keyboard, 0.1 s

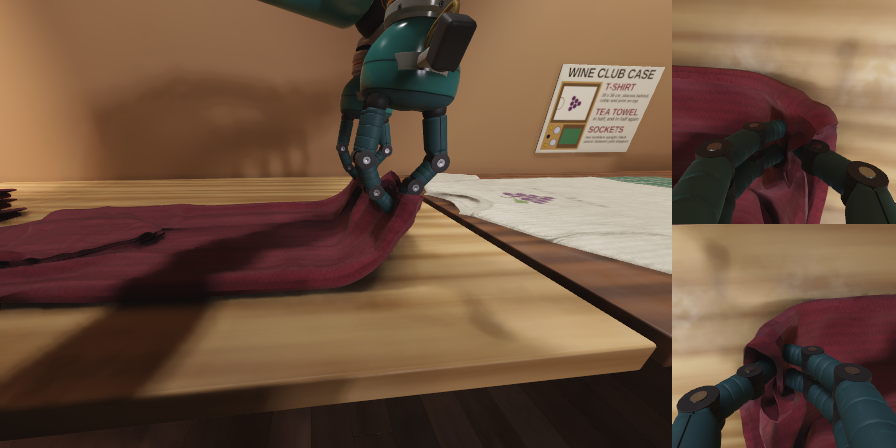R 60 64 242, -8 100 -1, -99 -8 -8, 1, tips 0 -13 145, 12 5 147, -12 5 147. L 43 64 419, -7 100 -1, 99 7 9, 1, tips 0 12 145, 12 -5 147, -12 -6 147. Base. Head 15 22. Camera 152, 0 37 93, 100 0 0

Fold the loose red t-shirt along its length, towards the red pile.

R> a6 r7 s1 l1 x1 L> a6 r7 l1 x1
